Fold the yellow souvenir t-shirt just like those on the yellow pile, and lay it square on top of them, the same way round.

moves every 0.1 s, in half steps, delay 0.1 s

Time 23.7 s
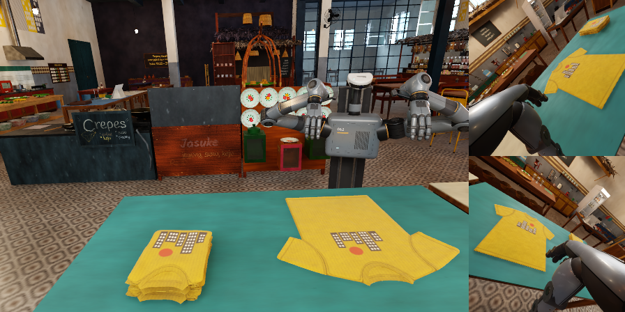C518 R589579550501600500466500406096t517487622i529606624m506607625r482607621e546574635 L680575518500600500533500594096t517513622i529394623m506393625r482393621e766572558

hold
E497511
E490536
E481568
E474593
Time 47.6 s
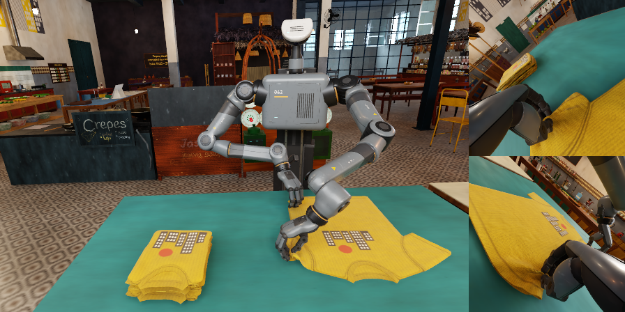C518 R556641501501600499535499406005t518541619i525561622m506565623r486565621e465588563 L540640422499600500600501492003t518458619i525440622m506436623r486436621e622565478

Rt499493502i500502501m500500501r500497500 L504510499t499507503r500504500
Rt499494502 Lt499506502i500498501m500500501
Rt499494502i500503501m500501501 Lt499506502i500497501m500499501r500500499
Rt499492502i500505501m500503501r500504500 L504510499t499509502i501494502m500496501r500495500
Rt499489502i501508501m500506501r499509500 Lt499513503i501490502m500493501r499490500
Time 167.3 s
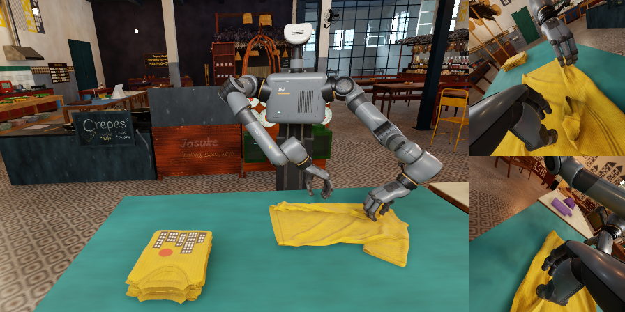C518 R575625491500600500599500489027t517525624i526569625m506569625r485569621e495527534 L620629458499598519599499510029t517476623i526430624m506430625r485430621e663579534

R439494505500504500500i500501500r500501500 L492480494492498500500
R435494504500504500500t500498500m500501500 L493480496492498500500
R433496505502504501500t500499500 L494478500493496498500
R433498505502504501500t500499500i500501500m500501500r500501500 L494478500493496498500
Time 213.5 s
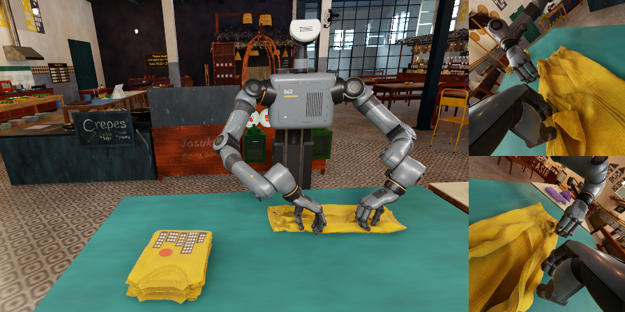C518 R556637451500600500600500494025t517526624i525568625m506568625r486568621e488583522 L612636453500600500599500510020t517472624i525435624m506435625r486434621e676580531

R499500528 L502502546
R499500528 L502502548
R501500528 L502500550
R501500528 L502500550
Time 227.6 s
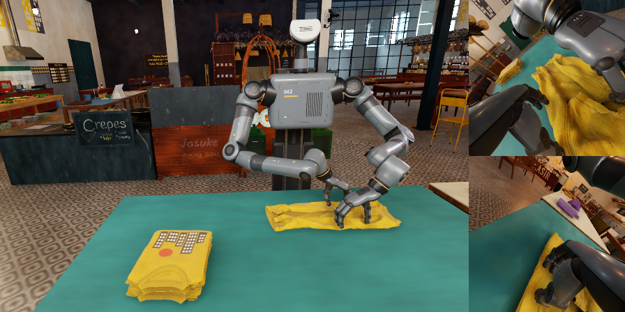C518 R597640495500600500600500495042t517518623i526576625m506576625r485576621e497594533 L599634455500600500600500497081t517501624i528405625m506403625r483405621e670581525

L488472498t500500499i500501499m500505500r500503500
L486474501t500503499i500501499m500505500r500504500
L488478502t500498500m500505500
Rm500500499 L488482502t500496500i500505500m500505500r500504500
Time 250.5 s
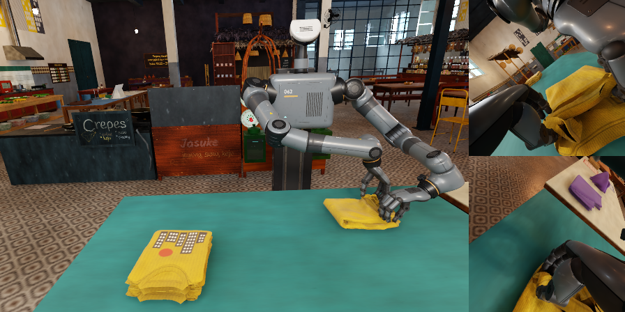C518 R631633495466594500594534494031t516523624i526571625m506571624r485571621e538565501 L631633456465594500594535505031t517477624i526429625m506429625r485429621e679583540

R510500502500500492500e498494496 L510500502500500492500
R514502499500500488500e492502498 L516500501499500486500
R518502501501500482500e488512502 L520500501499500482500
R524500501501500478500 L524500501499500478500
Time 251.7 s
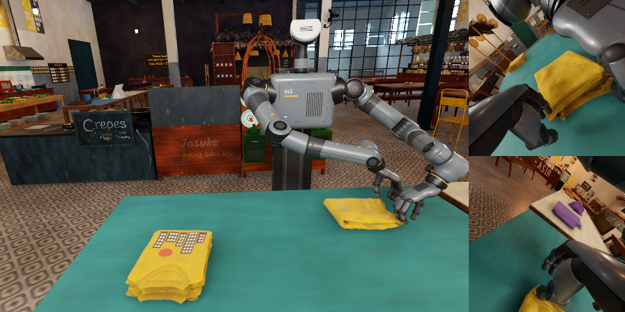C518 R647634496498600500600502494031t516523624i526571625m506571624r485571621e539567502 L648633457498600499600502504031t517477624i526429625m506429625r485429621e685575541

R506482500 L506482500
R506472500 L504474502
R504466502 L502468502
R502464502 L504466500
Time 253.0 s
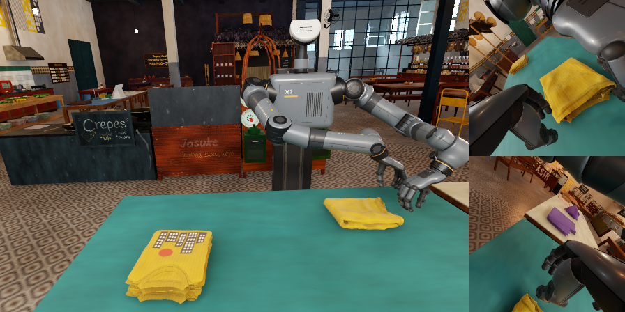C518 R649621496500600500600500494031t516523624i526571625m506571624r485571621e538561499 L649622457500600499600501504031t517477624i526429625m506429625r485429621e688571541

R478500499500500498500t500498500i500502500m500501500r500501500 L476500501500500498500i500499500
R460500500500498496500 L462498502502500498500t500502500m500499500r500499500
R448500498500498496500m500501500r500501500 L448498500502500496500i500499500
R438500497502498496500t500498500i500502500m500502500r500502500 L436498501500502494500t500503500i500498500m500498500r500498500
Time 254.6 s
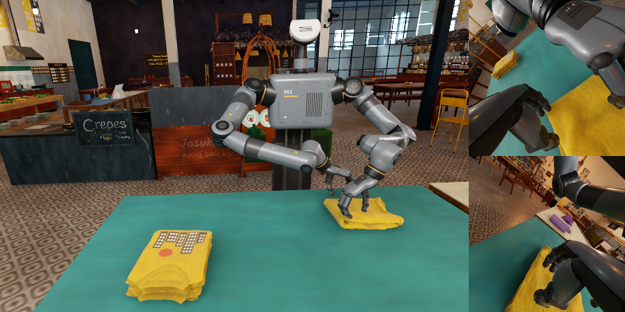C518 R598627494515599501599485501045t517516624i526578625m506578625r485578621e485565508 L600626457516599501599484501045t516484624i526423625m506422625r485422621e671580524

R474510499 L474510501
R488506500500500498500 L488504500
R496502500
L500500500
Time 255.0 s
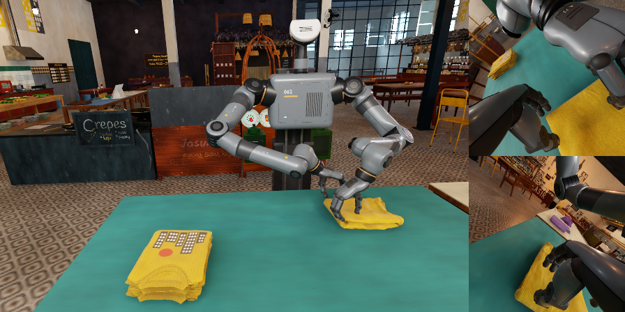C518 R594628494518598500598482501046t517515624i526578625m506578625r485578621e480567513 L595628458518598501598482502046t516485624i526422625m506422625r485422621e667581522

hold
hold
R500504502 L498504500
R500508502 L496508500
R498514502 L496514500
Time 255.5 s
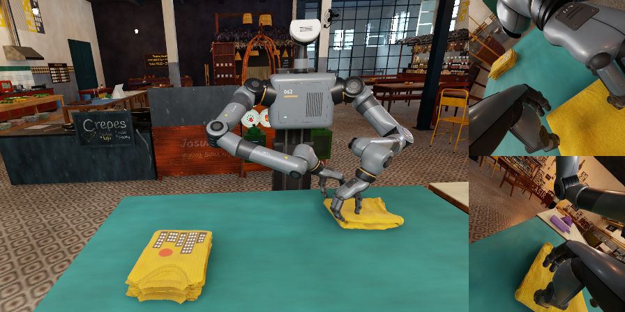C518 R594629494518598500598482501046t517515624i526578625m506578625r485578621e480567513 L595629457518598501598482502046t516485624i526422625m506422625r485422621e667581522

R498518502 L496518500
R498522502 L494522502500502500500
R498524502 L494524502
R498522504 L494524502
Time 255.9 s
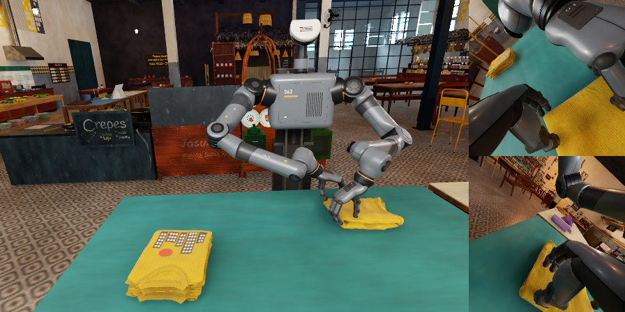C518 R593632494518598500598482501046t517515624i526578625m506578625r485578621e480569514 L594632458518598501598482501046t516485624i526422625m506422625r485422621e666582522

R498520504 L494520502
R498516502 L496514500
R500510500 L498510500
R500504500 L498506500
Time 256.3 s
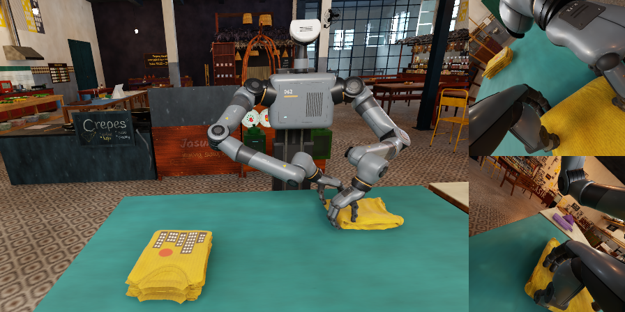C518 R593637495518598500598482501046t517515624i526578625m506578625r485578621e481571515 L593637458518598501598482501046t516485624i526422625m506422625r485422621e665584522

hold
R500500502500500502500
Lt501500499m500499499
R502500500
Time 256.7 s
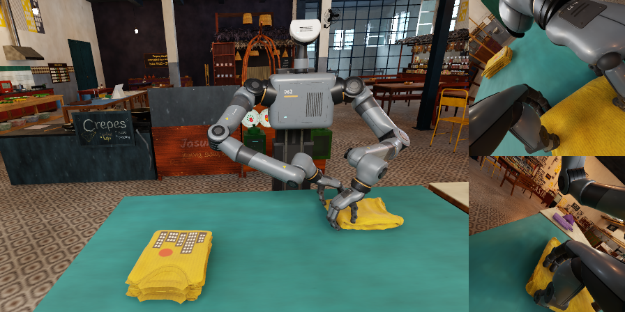C518 R593637495517599500599483501046t517515624i526578625m506578625r485578621e481571515 L593638458518598501598482501046t516485624i526422625m506422625r485422621e665584522

L502500500
hold
hold
R500502500 L500502500
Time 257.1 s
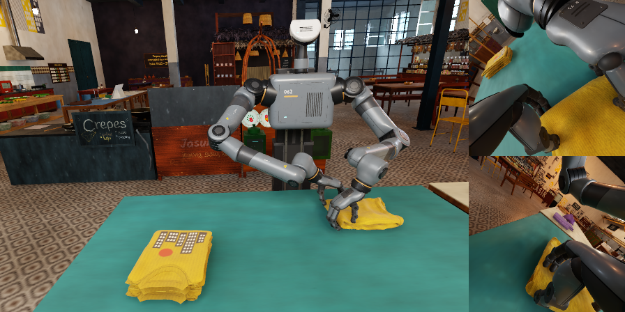C518 R593637495517599500599483501046t517515624i526578625m506578625r485578621e481571515 L593638458518598500598482501047t517485623i526422625m506421624r485422621e665584522

R500504500 L500504500
R500506500 L500506500
R500506500 L500506500
R502506500 L502506500
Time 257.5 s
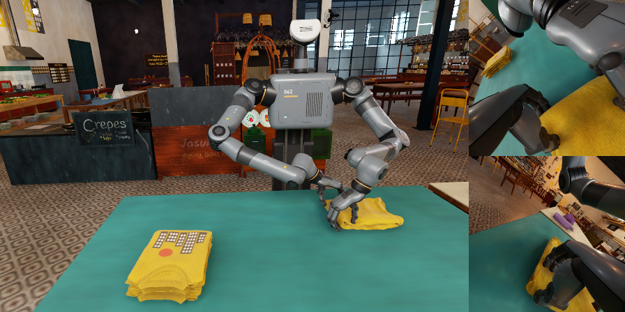C518 R593638495517599500599483501046t517515624i526578625m506578625r485578621e481571515 L593639458518598500598482501047t517485623i526422625m506421624r485422621e665584522

L502506500t500499501
L502506500
hold
R500504500 Li500499500
hold
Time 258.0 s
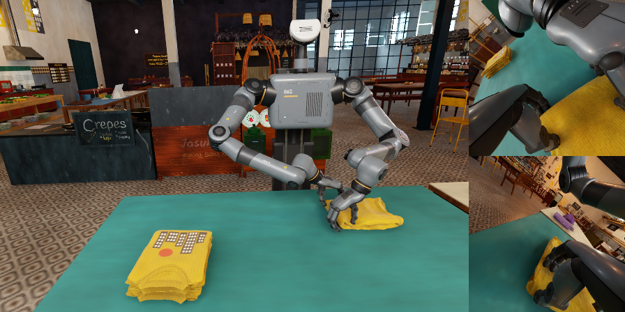C518 R593639495517599500599483501046t517515624i526578625m506578625r485578621e482572515 L593639458517598500598483501046t517485624i526422625m506421624r485422621e664584522

hold
L502506500
hold
Lt499499499i500498500
hold
Rt500499500
Rt500502500i500497500m500498500r500498500 Lt500498500i500501500m500502500r500502500
Rt500506500r501494500 Lt500497500m500501500r500505500
Rt502520497i499489498m500495499 Lt501486499i499507500m500503500
R500504498t503532491i499482496m500491498r500495500 Lt502474495i499514498m500507499r500504500
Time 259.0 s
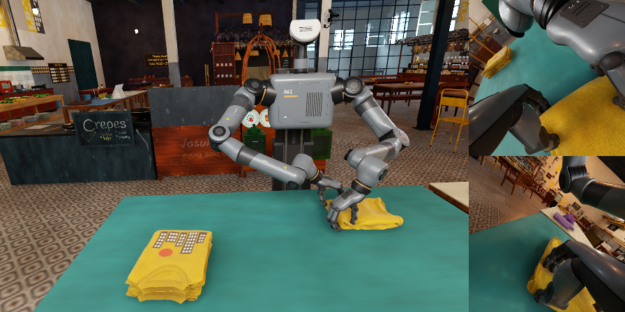C518 R593639495517599500599483501041t517519624i526575625m506577624r485575621e482572515 L593639458517599500599483501044t516483623i526422624m506423624r485425621e664584522

R500504498t503528491i499483496m500490498r500495500 Lt503465490i498520496m500510498r500503500
R500502500t501512497i499492499m500492499r501494500 Lt502477492m500510498r500505500
Rt500498502i500498500m500496500r501494500 L500504500t501492498i499507499m500506499r501507500
R500504500t499495503i500498501m500497501r501494500 Lt500504502i500503500m500502501r501507500
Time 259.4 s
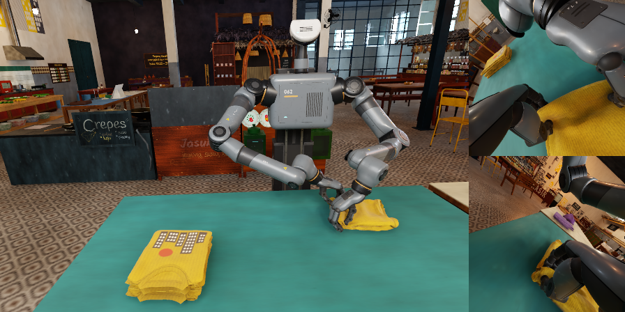C518 R593639495517599500599483501008t518541619i525564623m506568623r486568621e482572515 L593639458518598500598482501008t517459618i525435623m506433622r485430621e664584523

R500506500t499494503i500499501r500495500 L500504500t500510504i500499501m500499502r501506500
Rt499495502r500496500
Rt500496501m500498500r500496500 L502506500t500507503m500500501r500503500
Rt500497501
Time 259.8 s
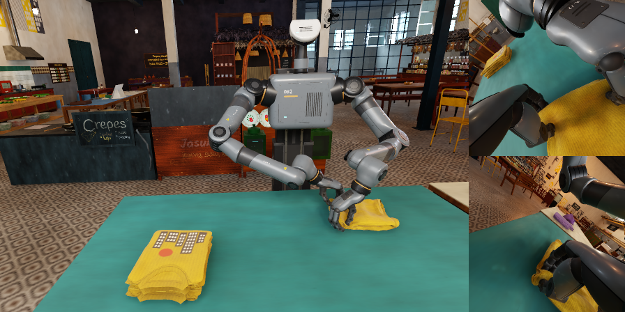C518 R593639495517599500599483501013t517534622i525563624m506566624r486562621e482572515 L593640458518598500598482501016t518467622i525434624m506433624r486437621e664584522

Rt500497501i500501500 Lt499504501
Rt500496501i500502500m500501500r500501500 Lt499505501i500499501m500499500r500499500
R500506500t500493501i500505501m500503501r499506500 L504506500t499508501i500497501m500498500r499494500
Rt500491501i501507501m500505501r499509500 Lt500509501i500495501m500496500r499491500
Rt500492501i501507501r499508500 Lt500508501
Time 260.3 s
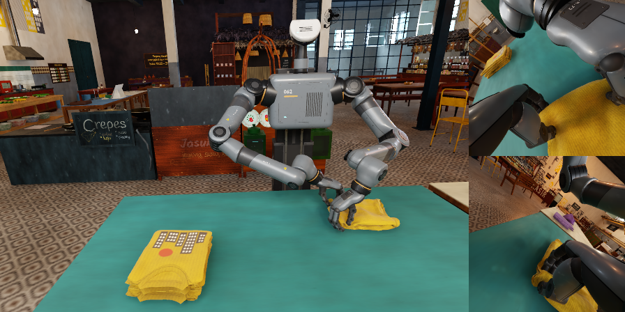C518 R593640495517599500599483501020t517529623i525565624m506567624r486565621e482572515 L593639458518598500598482501021t517471623i525434624m506432625r486435621e664584522

Rt500493500m500504500 Lt500507500i501494500
Ri500504500m500503501 Lt500505500i501494500
Rt499494501 Lt500505501i501493501
Rt499499501i500498500m500499501r500497500 Lt500500501i500497501m500501500r500502500
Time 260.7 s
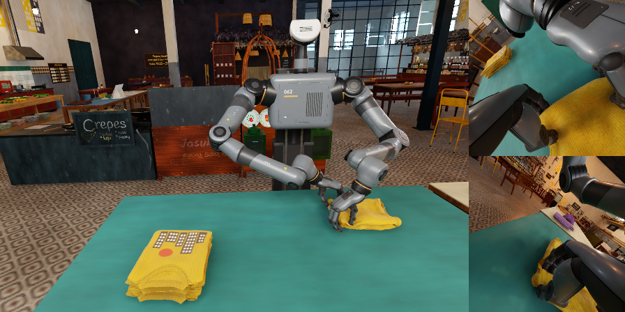C518 R594640495517599500599483501030t517524623i526571625m506571624r485571621e482572515 L593640458517598500598483501030t517477623i526432624m506430624r485429621e664584523

Rt500502500m500499499r501494500 Lt500497500i500498501m500500501r500505500
R498506498t501517496i499489498m500495498 L500506500t501485497i500505499m500504499r500505500
Rt503530490i499483495m500491497r500496500 Lt502473492i499512497m500507498r500504500
Rt503531488i499482494m500490498r500497500 Lt503467488i499517495m500510497r500503500
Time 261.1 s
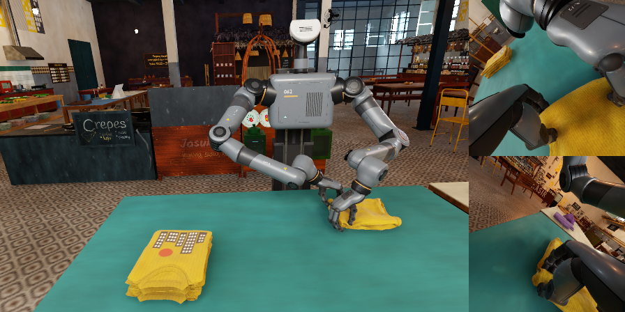C518 R593640495517599500599483501017t517533622i525565624m506568623r486566621e482572515 L593640458517598500598483501021t517471623i525434624m506432624r486434621e664584523

Rt502519492m500492498r500497500 Lt503477491r500503500
R498506502t501511496i499490497m500494499r500496500 Lt502487495i499509498r500504500
Rt501505499i499493499m500496500 L500506500t501494498i500506499m500502500
R498506500t500501500i500495499r500497500 Lt501498500i500504500m500501501r500503500
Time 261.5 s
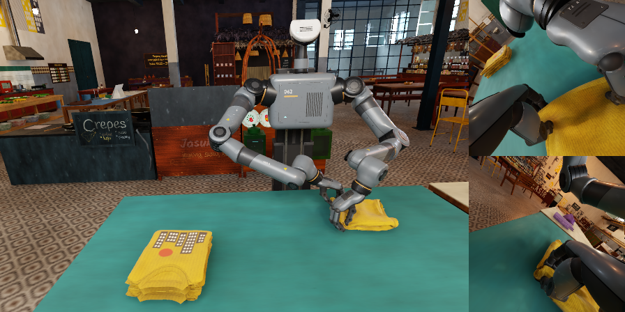C518 R594640495517598500598483501007t518540620i525562623m506565623r486563622e482572515 L593640458518598500598482501005t517460620i525438623m506438622r486438621e664584523

Rt500499501i500497500m500497500r500497499 Lt501501501i500503500r500503500
Ri500497499m500497500r500497499
Rt501507498i500494498m500496499 Lt501496499i500505499m500502500r500502500
Rt501511497i499492498m500495499r500498500 Lt501493498i500506498m500503499
Rt502521491i499487495m500492497 Lt502483493i499512496m500506498
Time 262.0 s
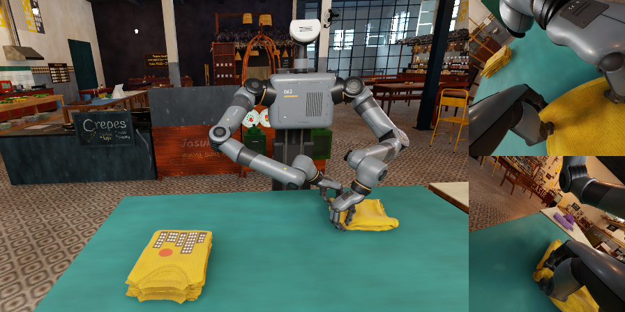C518 R594640495517598500598483501009t517537622i525561624m506564624r486560621e482572516 L593640458518598500598482501007t517462621i525438624m506439624r486441621e664584522

Rt503526487i499483493m500490496r500498500 Lt504474488i499517494m500508497
Rt504526487i499482493m500489496 L502508500t504474488
Lt504474488i499517494m500508497r500501500
Rr500498500 L502506500t504473487i499518493r500502500
R498508500t504526487i498482493r500497500 Li498519493m500509497
Rm500489496 L500506500t504473486m500510496r500502500
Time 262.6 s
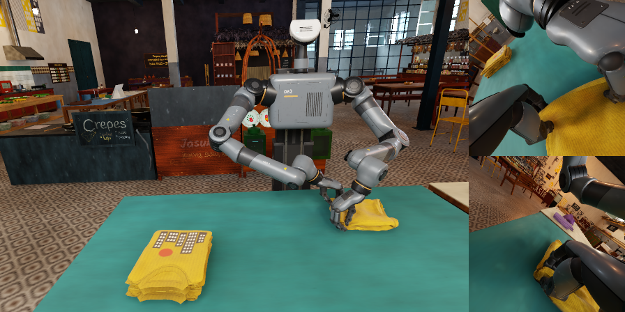C518 R594640495517598500598483501005t517540621i525561624m506563624r486559622e482572516 L593640458518598500598482501004t517460621i525439624m506440624r487443621e664584523

Ri498481493r500497499 Li498520492r500502500
Lt504472486
Rt504527487
Rm500488496r500497499
Ri498481492 Li498520492m500510496
hold
Rt504528486i498480492
R496506500 Lr500501500
R496502500 L502500500i498521492
R498494500 L504492500
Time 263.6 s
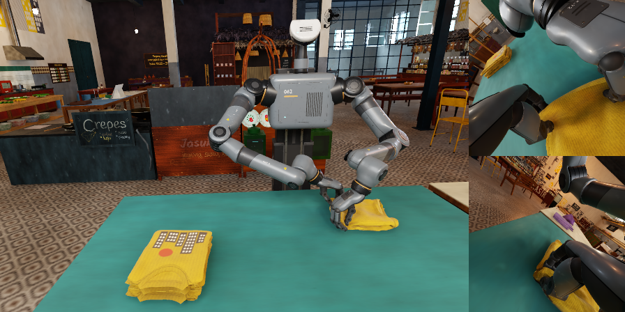C518 R594639495517598500598483501005t517539621i525560624m506562624r486558621e482572515 L593640458518598500598482501003t517460621i525439624m506441624r487446621e664584523

R500484500r500497499 L506482500t505471486
R502474500m500488496 L508472500m500510495
R504464502 L510464500i498521491m500511495r500501500
R506460504502500500500m500488495r500497500 L510460500500500502500t505470485i498522491
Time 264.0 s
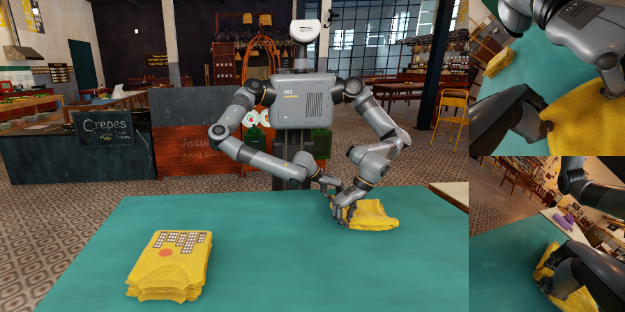C518 R594635495517599500599483501005t517539622i525560624m506561625r487557621e481570514 L594635458518598500598482501003t517460622i525439625m506441624r487446621e666583523

R508460502502500502500t504529486i498480492 L512460500
R508460500 L512460500500498502500
R510462500500500504500m500488495r500497499 L512462500500500504500
R512462502500500504500t505530485i498479491 L514462499500500504500
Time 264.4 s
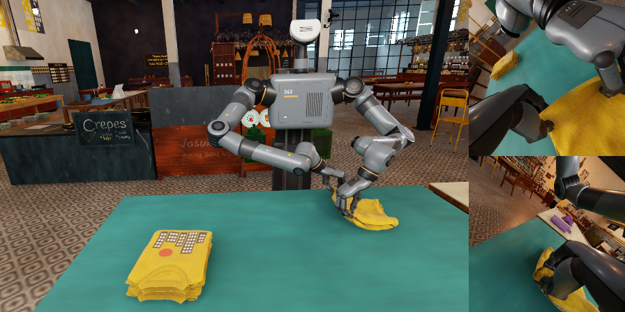C518 R595626495516599501599484501005t517539622i525560625m506561625r487557622e481566511 L597626458516599500599484502003t517460622i525439625m506441624r487447621e669581522

R514460501500498504500r500497499 L514462501500500504500
R514462501m500487495 L512462502
R514466501500500504500 L512466500500500502500
R512472502r500497499 L510472500
